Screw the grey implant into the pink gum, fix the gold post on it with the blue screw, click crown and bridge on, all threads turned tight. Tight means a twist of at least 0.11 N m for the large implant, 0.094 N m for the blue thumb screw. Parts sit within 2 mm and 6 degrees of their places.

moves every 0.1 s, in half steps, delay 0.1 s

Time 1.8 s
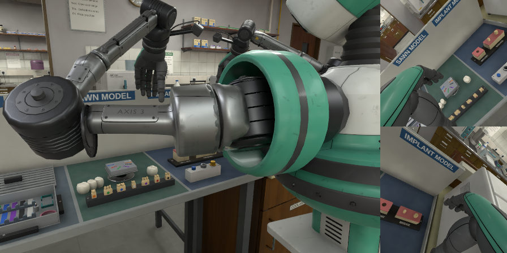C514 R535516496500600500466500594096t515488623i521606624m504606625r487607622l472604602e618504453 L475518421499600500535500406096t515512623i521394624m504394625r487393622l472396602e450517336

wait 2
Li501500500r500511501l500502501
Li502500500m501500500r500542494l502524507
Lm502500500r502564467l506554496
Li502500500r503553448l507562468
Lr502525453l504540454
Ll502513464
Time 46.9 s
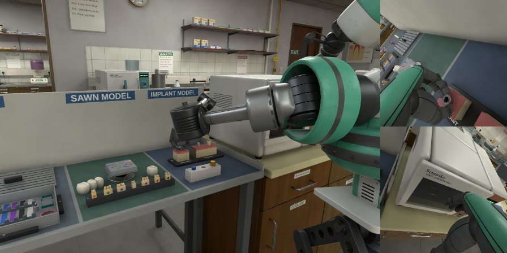C514 R613516483500600500486500599096t515488623i521606624m504606625r487607622l472604602e699489464 L490582498501600501599499512018t515470625i524438626m506437626r490460566l479461560e500536417

Lt501493498i499505498m500505498r500500499l500500499
L502500499500502500500t502484495i498509497m500508496r500500497l500500497
Lt503477491i498513495m499512494l501500497
Lm499512495r500500497
Li498513496m499513495r500500497l501499498
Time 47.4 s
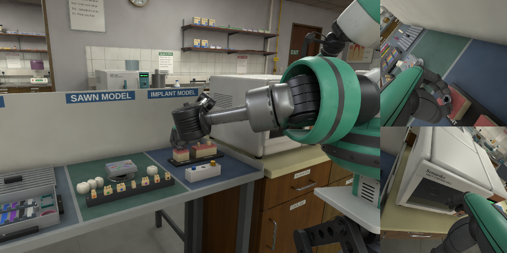C514 R613516483500600500486500599096t515488623i521606624m504606625r487607622l472604602e700489464 L490582498501600500599499515014t515468624i524439626m506438625r490460564l478461557e501536418

L499500498500508500500l501500498
L499500498500518500500m500512495r500500497l500500498
L500500500500534500500i497513495r500500497l500500498
L500500500500552500500
L500500500500574500500r500499497l500499498e470472439
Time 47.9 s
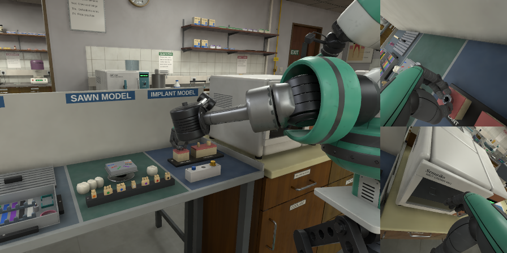C514 R613516483500600500486500599096t515488623i521606624m504606625r487607622l472604602e700489464 L490582498501600500600499504013t516467624i525440626m506440625r490460560l479460554e499535415

L502500499500592500500
L502500499502602499500
L503500501502608499500t498478492m500509496r499499499l500499498
L504500500502610499500
L505498502502608499500t494479492i497515495r500499499
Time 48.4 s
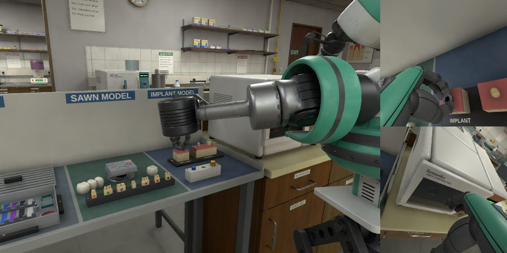C514 R613516483500600500486500599096t515488623i521606624m504606625r487607622l472604602e700489464 L489582498500600499574499433012t520467624i525439626m505441625r490459557l478459552e492527398

L504496504504586498500
L507496505504556498500t493481493i496518494m501506497r500498499
L510496506502538499500
L512496505502532499500t500481493i497519493m500502499
L504500498500490500500t507483495i497521493m500502500
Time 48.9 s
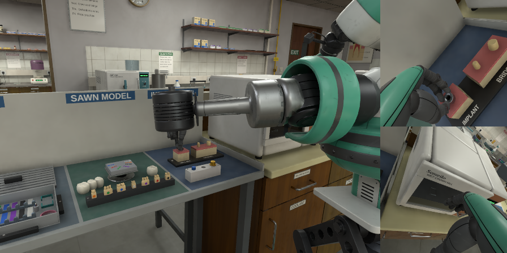C514 R613516483500600500486500599096t515488623i521606624m504606625r487607622l472604602e700489464 L488582498499600499520500402006t509463622i524437626m506446623r490457556l478458551e490523390

Lt508488496i498515495m500504498
hold
L507504496t509488496i497516495m500507497
hold
L505504497499498498500t508490496i498514495m499506497r500500501l500500501
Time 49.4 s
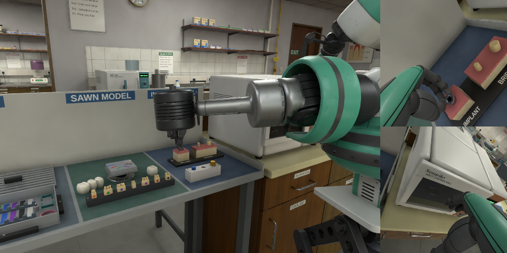C514 R613516483500600500486500599096t515488623i521606624m504606625r487607622l472604602e700489464 L488581498498600500524500403000t508456620i524439626m506446623r490457556l478458551e491523390

L504504498497494499500t507501500i499506497m500498499r500500503l501501503
L504504498497488499500t506514503i499496498m500489501r500504506l501502507
L502502499499484498500t506520504i500492499m500485502r500503508l500502505
L500502500499474498500t507522504i500491499m500488502l500501503
L500506500497462499500t506520503i500494500r500500504l500500502
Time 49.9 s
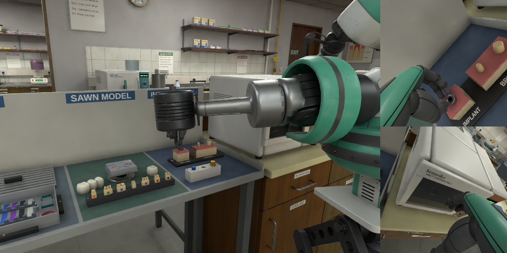C514 R613516483500600500486500599096t515488623i521606624m504606625r487607622l472604602e700489464 L488581498499600500530500405011t511462621i524436625m506437625r490460561l479460556e491523391

L499502503498454501500t503509501r500500502
L499500503500452500500t500501500
L500498500500462500500t499496500r500500501l500500502
L500498500500478500500
Lt499497500
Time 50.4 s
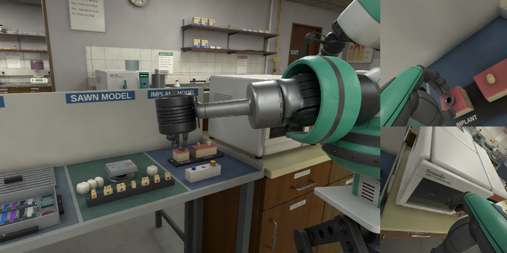C514 R613516483500600500486500599096t515488623i521606624m504606625r487607622l472604602e700489464 L488582498500600499560499420033t516479624i524430625m506431625r490460566l478460558e491526394

L500500500t499499500
hold
Lt500498500i500501500m500503500
L505500497500504500500t500495500i500504500m500505500
L512502496502508499500m500505500
L512502496502510499500t500495500i500504500m500505500
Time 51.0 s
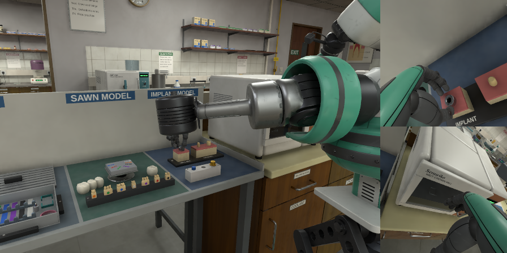C514 R613516483500600500486500599096t515488623i521606624m504606625r487607622l472604602e700489464 L488582498500600499562499422027t515474624i524431625m506433625r490460566l478460560e491526395

L505500497500510500500t500496500i500504500m500505500
L500498500500516500500t500496500i500504500m500505500
L500498500500520500500t500496500i500504500m500501499
L500500500500524500500t499500500i500505500
L502500499500526500500t500496499i499501500m500503499
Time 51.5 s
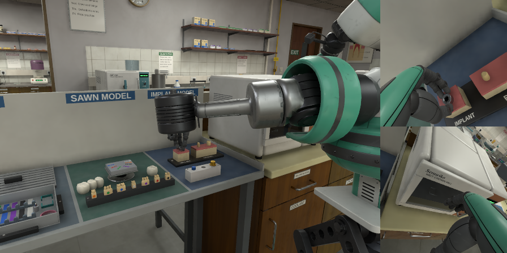C514 R613516483500600500486500599096t515488623i521606624m504606625r487607622l472604602e700489464 L489582498500600500553500415017t515469625i524437625m506438626r490460566l478460560e491525393

L500500500500526500500t501486496i499506498m500509497r500500498l501500498
L500500500500524500500t502480493i498508497m500511496r500500497
L500498500502524499500l501499497
L502498499502526499500t500481493i498509497r500500497
L502498499500526500500t499482494m499510496r500500497l501500498
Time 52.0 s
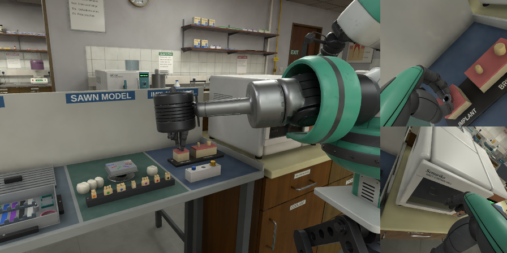C514 R613516483500600500486500599096t515488623i521606624m504606625r487607622l472604602e700489464 L489582498500600499533500406014t517468624i524437625m506439625r490460564l479460557e491524391

L503498501500526500500r500500497l500500498
L503498501500526500500t499481493i499511496m500511496r500500497l500500498
L503498501502526499500t499479492r500500497l500500498
L503498501501524497500t499477491i498512496m500511495l500499498
L504498500499524498500t499475490i497513496m500512495r500499497l500499498
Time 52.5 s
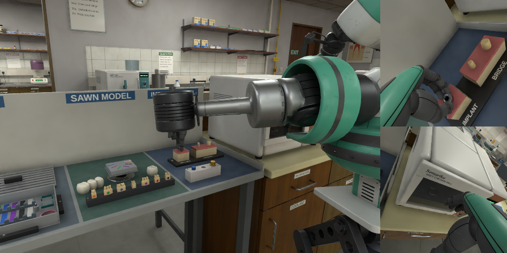C514 R613516483500600500486500599096t515488623i521606624m504606625r487607622l472604602e700489464 L489582498499600500512500401013t517467624i524438625m506441625r490460560l479460554e491523390

L504498500500526500500l500499498
L505498502500526500500l500499498
L505498502500526500500i498514495r499499499
L507498501500526500500
L506498499500522500500t496475490m500510495r500498499
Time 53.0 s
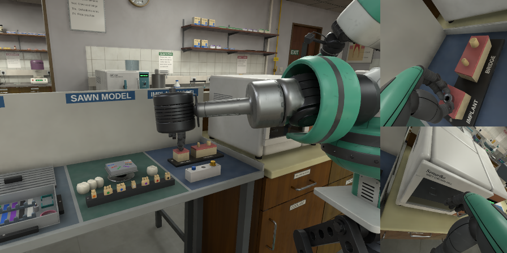C514 R613516483500600500486500599096t515488623i521606624m504606625r487607622l472604602e700489464 L488582498499600500491500400013t519467624i523437625m506442625r490459557l478458551e491524391

L506498499499514498500
L508498498499510498500t493475490
L509498500499510498500
L509498500499510498500
L511496499499510498500t503477491
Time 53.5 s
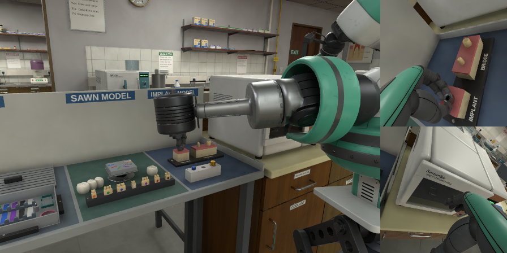C514 R613516483500600500486500599096t515488623i521606624m504606625r487607622l472604602e700489464 L488582498499600500478500402011t512466624i523437625m506443625r490457556l478458551e491525393

L512498496499510498500t511482493m499510495
L510500493500510500500t510491497i499512496
L507500492498508501500
L508500494497508499500t510490496i498512496m499510495
L510500493497508499500i498513496
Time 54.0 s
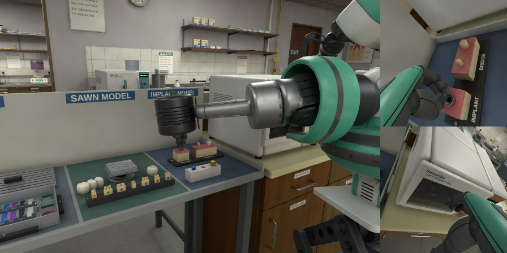C514 R613516483500600500486500599096t515488623i521606624m504606625r487607622l472604602e700489464 L488582499499600501471500404000t507451618i524440625m506446624r490457556l478458551e491526394

L510500493499510498500
L507500492499516498500t510489496
L507500492497520499500i497514495m500510495
L509502491497516499500i497514495m500511495
Lt510488496i497515495
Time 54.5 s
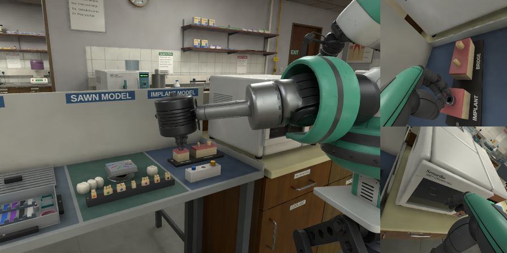C514 R613516483500600500486500599096t515488623i521606624m504606625r487607622l472604602e700489464 L488582499499600501460500408000t507451619i524440626m506446625r490457556l478458551e492528396

L509502491
Lt510487495m498511494
Li498516494m498512493
Lt506493497i499509497m499507496
L505504493497496499500t501499500i500501500m501502499
L504504494497490499500t501501500i499499500m501501499
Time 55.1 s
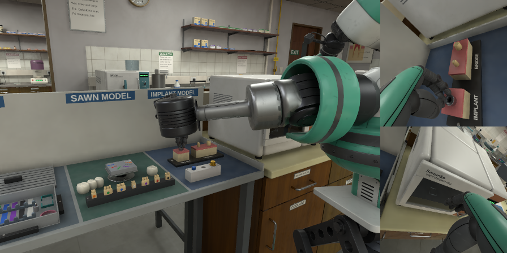C514 R613516483500600500486500599096t515488623i521606624m504606625r487607622l472604602e700489464 L489582499500600501458501409000t507451619i524440626m506445626r490457556l478458551e492528396

L500504496498484501500t501502500i499498500m500500499
L500504496498474501500t501503501i499498500
L500502496497458499500t501505501i500497499m500500498
L500502496497440499500t503514504i500493500m500493499r500502502l500501501
L500502496497426499500t507525506i500490500m500489499r500502506l501502505
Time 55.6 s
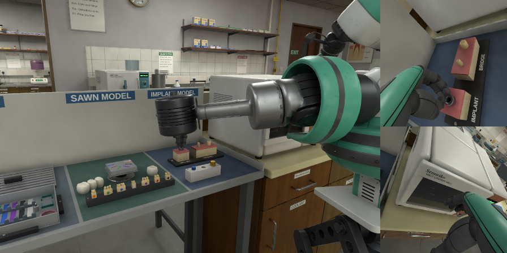C514 R613516483500600500486500599096t515488623i521606624m504606625r487607622l472604602e700489464 L488582499500600500476500403000t506451618i523437626m507441626r490457556l478458551e491526394

L502504495497422499500t509530506i500494500r500500505l500502504
L503504496497430499500t512529505i500499500m499494500r500501503l501502506
L500504500500448500500t510519502r500500502
L499500503501472502500t502501501i500501500m499500500l501501504
Lt497493500r500500502l500500502
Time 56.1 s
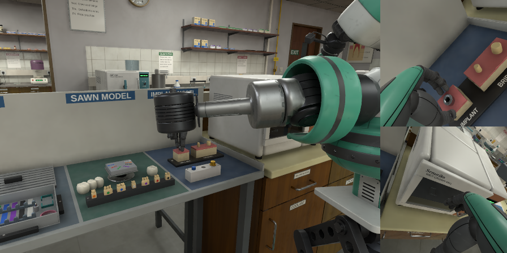C514 R613516483500600500486500599096t515488623i521606624m504606625r487607622l472604602e700489464 L489582499501600500532500405039t518484625i523430626m507430626r491459561l479461557e491524391

Lt496491500r499500502
hold
Lr500500502
Lr500500502
L499500498
hold
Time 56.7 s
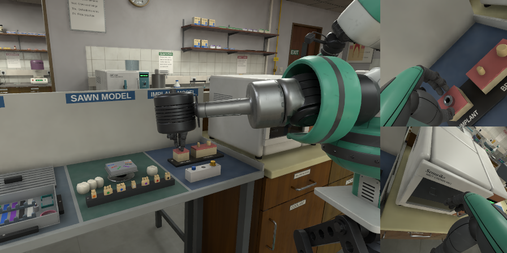C514 R613516483500600500486500599096t515488623i521606624m504606625r487607622l472604602e700489464 L488582499500600500535500407031t515477625i523430626m506431626r490459566l479461559e491525391

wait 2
L504500496499504498500t500493500i500506500m500505500
L509500496499508498500
L507498496500510500500t500493500i500507500m500506500
L504498498500510500500t500493499i500507499m500506499
L502498499500516500500t500494500i500504500m500506500
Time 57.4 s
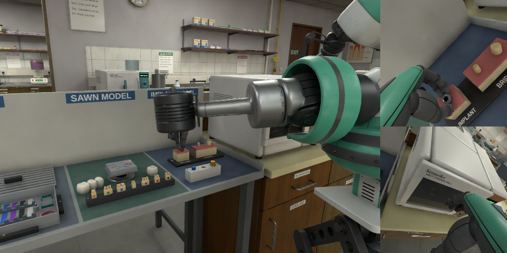C514 R613516483500600500486500599096t515488623i521606624m504606625r487607622l472604602e700489464 L489582498500600500531500405019t515470625i523436626m506436626r490459566l479461559e491524391

L500500500500522500500t500498499i500502499m500501499
L500498500500524500500t501489497i499506498m500505498r500500499l500500499
L502498499500524500500t502480492i498510496m500509495r500500497l501500497
L502498499502526499500i498511497
L500498500502526499500r500500497
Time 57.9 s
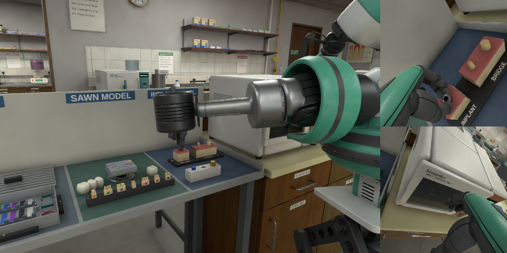C514 R613516483500600500486500599096t515488623i521606624m504606625r487607622l472604602e700489464 L489582498500600499510499401014t516467624i523438625m506438625r490459563l479461557e491524390

L501498502500526500500t500482494r500500497l501499497
L503496501500524500500i499512496e500496504
L503496501500524500500t498481494m499509497r500500497
L503498501500526500500t498478492i498513495m499510496r500499497l500500498
L503498501500526500500t498476490i497514495m500510496l500500498
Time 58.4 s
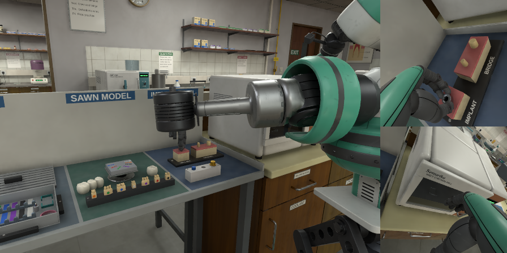C514 R613516483500600500486500599096t515488623i521606624m504606625r487607622l472604602e700489464 L489582498500600499491499400013t518467624i525439626m506439625r490459560l479460554e491524391

L502498499502526499500t498474489m501510495r500499497l500500498
L502498499502526499500l500499498
L504496500500526500500t496475490r500499498
L504496500500520500500
L505496502499514498500t493476490i497515495m500510496r499499499l500499499
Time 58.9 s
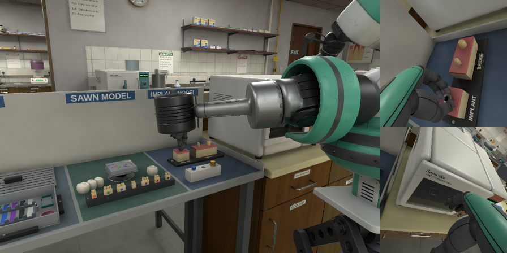C514 R613516483500600500486500599096t515488623i521606624m504606625r487607622l472604602e700489464 L489582498499600500470499405012t521466624i524438626m505440625r490458556l479459551e491525393

L502498499500498500500
Lt491476490i497515494l500499500
L502498499
hold
Lt491476490i497514495
Lt495481493i498511496m501507496
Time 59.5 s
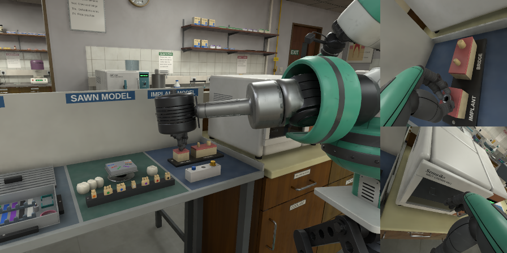C514 R613516483500600500486500599096t515488623i521606624m504606625r487607622l472604602e700489464 L489582498499600500470500405011t520466624i524439625m505440625r489457556l478458551e491525394

Lt496492498i499504499m501503499
L500496500t500501500i501500500m500499500
L502494499t500501500i500499500
L502492499t500502500i500499500m500498500
L500484500t499502500i499498500m500498500
L501476497500498500500t499505500i500495500m500495500r500500501l500500501
L509468491500492500500t497507500i500494500m501493500r500500503l501502503
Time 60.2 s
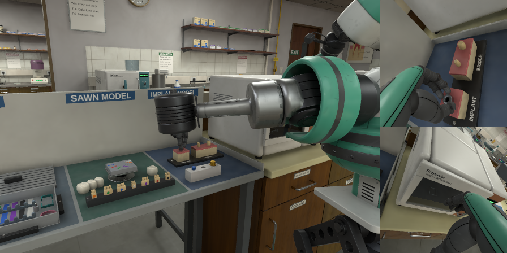C514 R613516483500600500486500599096t515488623i521606624m504606625r487607622l472604602e700489464 L489581498500600500470500405017t521469625i524437626m505438625r489457556l478458551e491525394

L521464479500486500500t496506500m501494500r500501504l501502506
L542472459502478499500t496503500r500502507l500501503
L562488440502474499500t497501500i499499500r500501504l501502503
L576500429502472499500m501499500r500499503l501501503
L577502426502470499500r500500502
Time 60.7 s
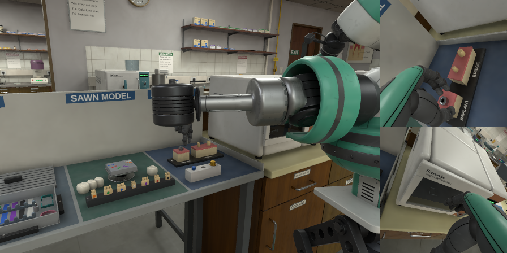C514 R613516483500600500486500599096t515488623i521606624m504606625r487607622l472604602e700489464 L498574489499600501486501401030t516476625i524431626m506431625r490459563l478461556e490515380

L574502430502470499500t499500500r500500502
L570502434502472499500l500500502
L563504442501476497500r500501501
L555508448501480497500r500501501
L543510461501484497500
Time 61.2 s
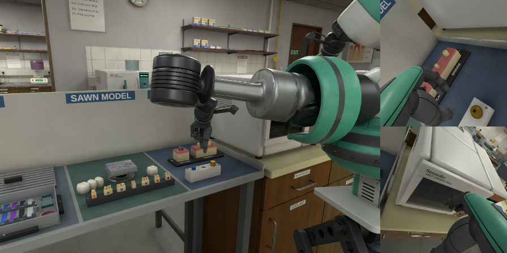C514 R613516483500600500486500599096t515488623i521606624m504606625r487607622l472604602e700489464 L514575474499600504507504400031t515476625i523430626m506430625r490459565l479461559e492505370

L532514471500486500500r500500501
L519514484
L510516493499496498500
L502510499
hold
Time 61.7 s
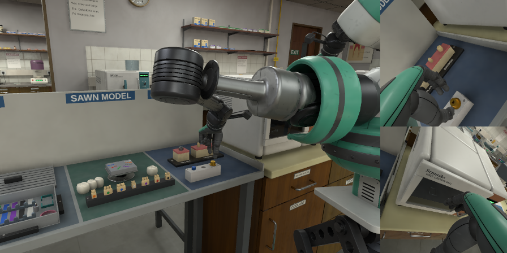C514 R613516483500600500486500599096t515488623i521606624m504606625r487607622l472604602e700489464 L522578468499600504517504402031t515476625i523430626m506430625r490460566l478461560e493503368

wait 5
L500498500
hold
hold
hold
L499508503
L499518503
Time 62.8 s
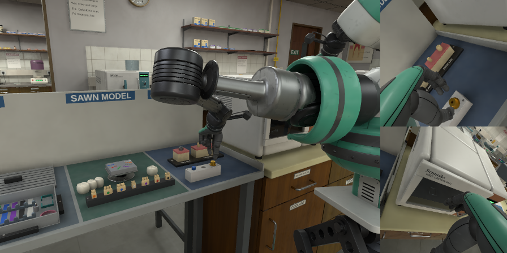C514 R613516483500600500486500599096t515488623i521606624m504606625r487607622l472604602e700489464 L522578468500600504517504402031t515476625i523430626m506430625r490460566l478461560e493504368

L501526502
L500528500t500496500i500504500m500503500
L500524500t500494500i500506500m500505500
L500516500i500506500
L500508500501498502500t500495500i500507500m500505500
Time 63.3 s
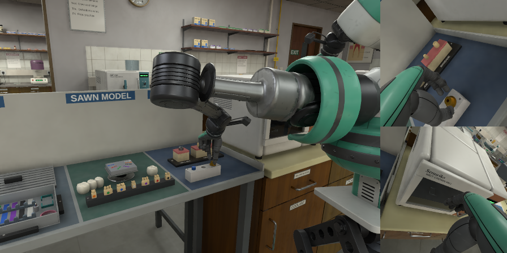C514 R613516483500600500486500599096t515488623i521606624m504606625r487607622l472604602e700489464 L521584469500600504517504402025t515473625i523433626m506432625r490460566l478461560e492506370

L500504500t500495500i500506500m500505500
Lt500495500i500507500m500505500
Lt500495500i500507500m500505500
Lt500500499i500502499m500505500
Lt500494498i499505498m500502499
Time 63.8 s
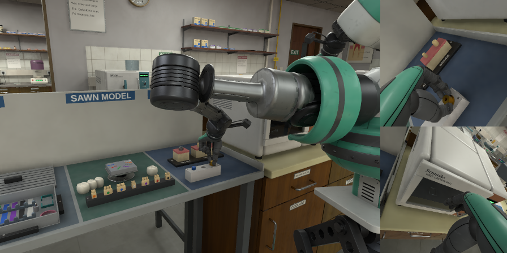C514 R613516483500600500486500599096t515488623i521606624m504606625r487607622l472604602e700489464 L521585469499600504518505402012t515468625i524441627m506439626r490460566l478461560e492506371

Lt502485495i498508497m499505497r500500498l500499498
Lt503476492i498511496m499507496r500500497l501500497
Lt502481494i498509497m500506497
L502494499i498510496r500500497l501499497
L500484500m500507496r500500497l501499497
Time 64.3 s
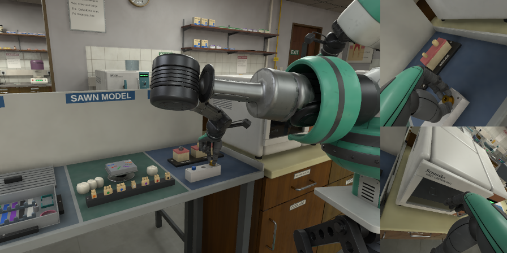C514 R613516483500600500486500599096t515488623i521606624m504606625r487607622l472604602e700489464 L521585469499600504518504402009t515466624i524443626m506440625r490460564l479461557e492506371

L497468504500498500500m499508496
L491452509498490501500t502482494r500500497l500500498
L474450524498480501500l500500498
L452460546500472500500t502481493m500509496r500499497l500500498
L432476565500466500500i498510496l500499498
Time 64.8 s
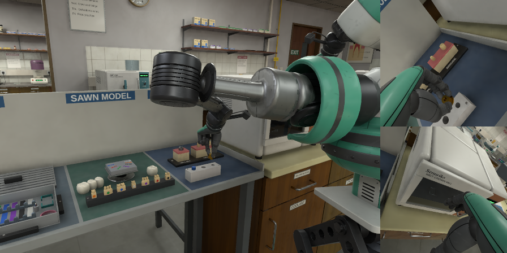C514 R613516483500600500486500599096t515488623i521606624m504606625r487607622l472604602e700489464 L519577471498600504524504403008t515465624i524444625m505440625r490460559l479460554e492505370

L422488577500462500500r500499498
L420492578500460500500t503480493i498511496m500510496r500499498l500499499
L426494572500462500500t503478492i497511496m500511496l500499499
L435494563501468502500m500511495r500499499
L444496554501472502500r499499499
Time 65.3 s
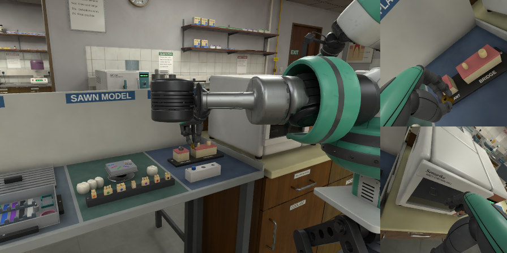C514 R613516483500600500486500599096t515488623i521606624m504606625r487607622l472604602e700489464 L501573488499600503553503415008t515464624i525444625m505440625r490458556l478459551e490517384

L453500545501478502500i497512495m500512494
L464506536501482502500e505520538
L476512523501488502500
L487512513
L495512503
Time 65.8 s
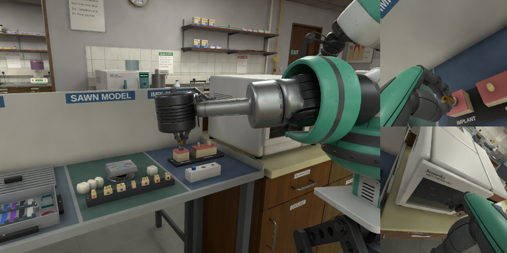C514 R613516483500600500486500599096t515488623i521606624m504606625r487607622l472604602e700489464 L490574498498600503568504426008t515464624i524444625m505440625r489458556l478458551e491525394

hold
hold
hold
L502502499
L504508498
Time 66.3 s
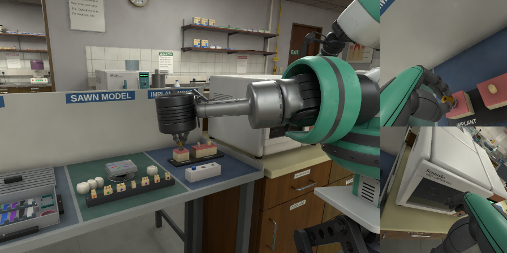C514 R613516483500600500486500599096t515488623i521606624m504606625r487607622l472604602e700489464 L490576499497600503568504427008t515464624i524444625m505440625r489458556l478458551e491525395

L504510498
L504510498
L502510499500504500500
L501508497500510500500
L499504498500520500500
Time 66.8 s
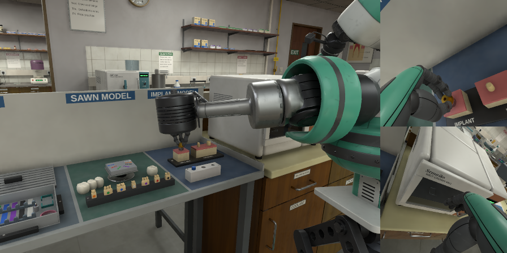C514 R613516483500600500486500599096t515488623i521606624m504606625r487607622l472604602e700489464 L490578498497600503566504425008t515464624i524444625m505440625r489458556l478458551e491525394

L499500498500528500500
L500500500500526500500
L500502500500520500500t502479491r500499500
L500504500500514500500
L500504500500512500500
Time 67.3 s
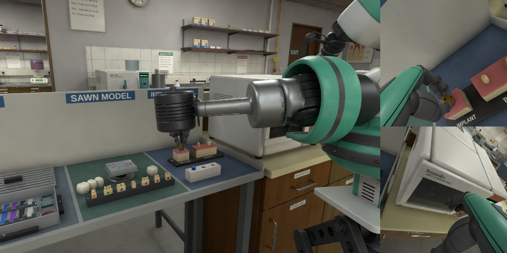C514 R613516483500600500486500599096t515488623i521606624m504606625r487607622l472604602e700489464 L490579498497600503551504414008t515465624i524444625m505440625r490457556l478458551e491524392

L500504500500510500500
L500504500500510500500
L502504499500516500500
L500504500500524500500
L500506500499526498500
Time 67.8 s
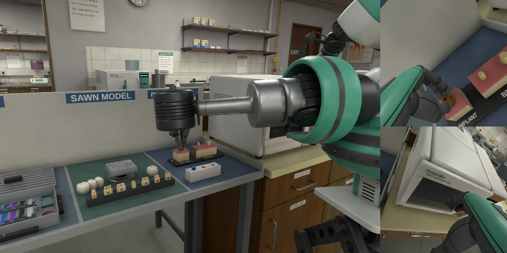C514 R613516483500600500486500599096t515488623i521606624m504606625r487607622l472604602e700489464 L490579498497600504541505409008t515465624i524444625m505440625r490457556l478458551e490523390

L500506500499520498500
L502504499500514500500
L502506499500512500500
L502506499499512498500t499479492m501511495
L500500500500496500500
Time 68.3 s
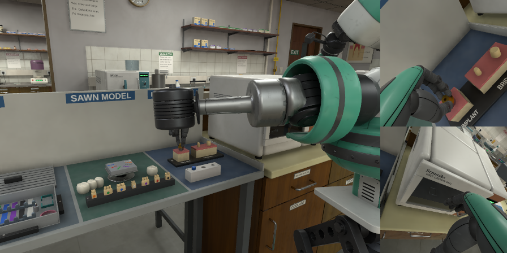C514 R613516483500600500486500599096t515488623i521606624m504606625r487607622l472604602e700489464 L490579498498600504526505404008t517465624i524443625m505441624r490457556l478458551e490522389

hold
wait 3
L501498502t498488496i498507497m500506497
Lt500499500i500501500m500501500
L501496502t500501500i500499500m500499500
L500494500t500501500i500498500m500498500
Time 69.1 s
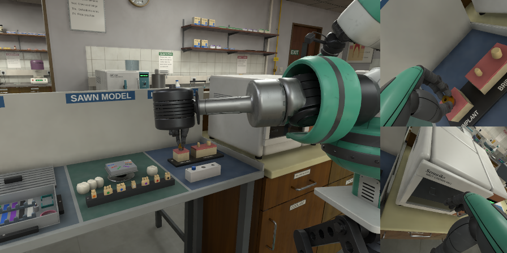C514 R613516483500600500486500599096t515488623i521606624m504606625r487607622l472604602e700489464 L490579498498600504530505405009t516466624i524443625m506441625r490457556l478458551e490522389

L500484500t500501500i500497500m500497500
L501474497500502500500t500502500i500497500m500497500
L505466487t499506500i500492500m500494500r500501502l500501501
L509464469497504499500t499505500m500496500r500500504l501502505
L517478440497506499500r500501504l500501503
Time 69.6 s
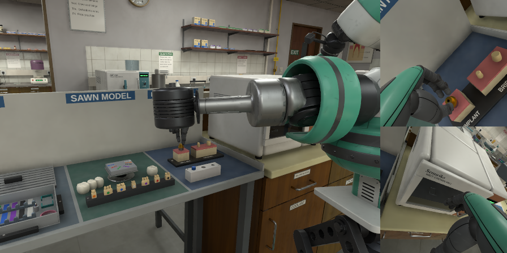C514 R613516483500600500486500599096t515488623i521606624m504606625r487607622l472604602e700489464 L490574498498600504529505404017t516470625i524438626m506436625r490457556l478458551e490520388

L524496417497508499500t499501500r501503504l501501506
L530512403496508497500r500503504
L532512402496508497500m501500500r500501504l501501504
L531514404496508497500r500499504
L529514410496506497500r500500502
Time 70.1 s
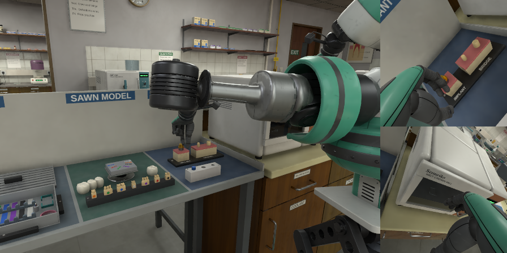C514 R613516483500600500486500599096t515488623i521606624m504606625r487607622l472604602e700489464 L496573478499600502523503403025t515473625i524433626m506433625r490460563l479460558e492506371

L525514420496506497500r500500502l500500501e528456444
L521514434496506497500
L517516449
L512518461497504499500
L506518477
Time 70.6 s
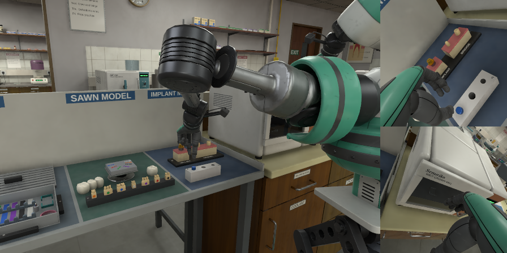C514 R613516483500600500486500599096t515488623i521606624m504606625r487607622l472604602e700489464 L502576460500600500518500402025t515473625i524433626m507433625r490460566l478461560e498495358

L502516490
hold
hold
hold
hold
